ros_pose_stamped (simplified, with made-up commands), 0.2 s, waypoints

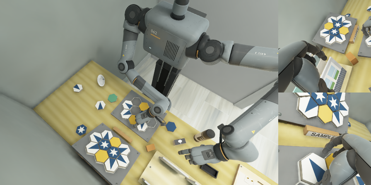R 444 109 957, 0 0 -100, 79 -62 0, 48, tips 16 2 124, 27 88 122, 6 45 65, -14 43 57. L 466 400 1167, 3 -5 -100, -77 64 -5, 53, tips 17 0 124, 28 -94 125, 6 -44 75, -13 -40 67. Base. Camera 649 210 1845, -39 -26 -89, -60 80 3
right_pose: {position: {x: 0.4443, y: 0.1092, z: 0.9575}, orientation: {x: 0.899, y: 0.438, z: -0.001, w: 0.001}}
right_gripper: {position: 0.0480}
right_thumb: {thumb_x: 0.0159, thumb_y: 0.0017, thumb_z: 0.1238}
right_index: {index_x: 0.0274, index_y: 0.0877, index_z: 0.1221}
right_middle: {middle_x: 0.0056, middle_y: 0.0448, middle_z: 0.0648}
right_ring: {ring_x: -0.0135, ring_y: 0.0426, ring_z: 0.0571}
left_pose: {position: {x: 0.4657, y: 0.4003, z: 1.1671}, orientation: {x: -0.423, y: 0.906, z: -0.028, w: 0.001}}
left_gripper: {position: 0.0529}
left_thumb: {thumb_x: 0.0166, thumb_y: 0.0005, thumb_z: 0.1238}
left_index: {index_x: 0.0279, index_y: -0.0937, index_z: 0.1246}
left_middle: {middle_x: 0.0056, middle_y: -0.0441, middle_z: 0.0747}
left_ring: {ring_x: -0.0131, ring_y: -0.0399, ring_z: 0.0669}
base: {forward: 0.0000, left: 0.0000, turn_left: 0.000}

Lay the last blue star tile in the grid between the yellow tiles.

right_pose: {position: {x: 0.4367, y: 0.0739, z: 0.9742}, orientation: {x: 0.893, y: 0.450, z: -0.003, w: 0.003}}
right_gripper: {position: 0.0515}
right_thumb: {thumb_x: 0.0165, thumb_y: -0.0016, thumb_z: 0.1236}
right_index: {index_x: 0.0273, index_y: 0.0915, index_z: 0.1248}
right_middle: {middle_x: 0.0056, middle_y: 0.0433, middle_z: 0.0720}
right_ring: {ring_x: -0.0135, ring_y: 0.0416, ring_z: 0.0622}
left_pose: {position: {x: 0.4656, y: 0.3996, z: 1.1677}, orientation: {x: -0.423, y: 0.906, z: -0.027, w: 0.001}}
left_gripper: {position: 0.0523}
left_thumb: {thumb_x: 0.0167, thumb_y: 0.0000, thumb_z: 0.1236}
left_index: {index_x: 0.0275, index_y: -0.0938, index_z: 0.1245}
left_middle: {middle_x: 0.0056, middle_y: -0.0442, middle_z: 0.0742}
left_ring: {ring_x: -0.0133, ring_y: -0.0403, ring_z: 0.0664}
